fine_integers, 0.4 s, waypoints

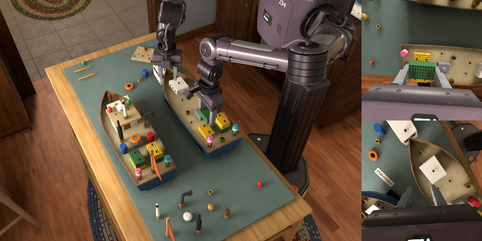R 507 -109 170, 0 0 -100, -90 44 0, 45. L 456 152 191, 0 0 -100, 13 -99 0, 57. Base. Camera 853 929 1135, -24 -62 -75, -93 37 -1
50688,-10852,16986,-16676,26622,4,4508,45630,15223,19134,31322,2066,-20,5710,0,0,0

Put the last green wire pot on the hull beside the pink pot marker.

54593,-15925,14314,-18960,25091,15,5408,45611,15192,17541,31322,2064,-28,4846,15,27,-3
